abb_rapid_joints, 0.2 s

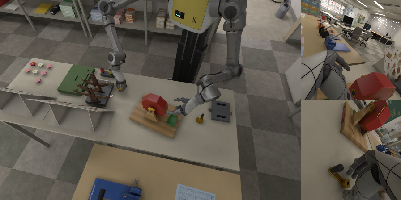R joints 44 58 -91 96 16 -13 19, 585 -233 29, 32 -10 -94, 30 95 0, 37, tips 14 24 134, 26 77 135, 7 77 135, -11 43 71. L joints 2 25 -5 119 48 -56 47, 582 216 203, 14 -80 -58, -98 -18 2, 57, tips 10 -1 134, 16 -101 136, 7 -47 80, -11 -44 71. Torso joints 876. Camera 1058 410 1039, -44 -32 -84, -60 80 0
T_ROB_R: MoveAbsJ [43.8,57.6,-91.2,96.5,16.2,-12.6,19.5], vmax, fine, tool0;
T_ROB_R: g_MoveTo 36.8;
T_ROB_R: Set_thumb [14.2,24.1,134.3];
T_ROB_R: Set_index [25.8,76.9,135.2];
T_ROB_R: Set_middle [6.9,77.2,135.1];
T_ROB_R: Set_ring [-10.7,43.5,70.9];
T_ROB_L: MoveAbsJ [1.8,24.8,-5.1,118.5,48.1,-56.3,46.7], vmax, fine, tool0;
T_ROB_L: g_MoveTo 56.9;
T_ROB_L: Set_thumb [10.5,-0.9,133.8];
T_ROB_L: Set_index [16.2,-101.3,135.5];
T_ROB_L: Set_middle [7.1,-46.7,80.3];
T_ROB_L: Set_ring [-10.7,-43.6,71.0];
Set_torso [876.0];

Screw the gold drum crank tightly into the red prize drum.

T_ROB_R: MoveAbsJ [43.0,56.2,-90.7,93.9,16.0,-11.5,18.9], vmax, fine, tool0;
T_ROB_R: Set_thumb [14.1,24.3,133.9];
T_ROB_R: Set_index [25.8,76.9,135.9];
T_ROB_R: Set_middle [6.5,78.0,135.2];
T_ROB_R: Set_ring [-10.7,43.5,71.0];
T_ROB_L: MoveAbsJ [1.7,24.8,-5.1,118.5,48.2,-56.3,46.6], vmax, fine, tool0;
T_ROB_L: g_MoveTo 57.1;
T_ROB_L: Set_thumb [10.4,-1.0,133.8];
T_ROB_L: Set_index [16.2,-101.8,135.5];
T_ROB_L: Set_middle [7.1,-46.8,79.8];
T_ROB_L: Set_ring [-10.6,-43.6,71.1];
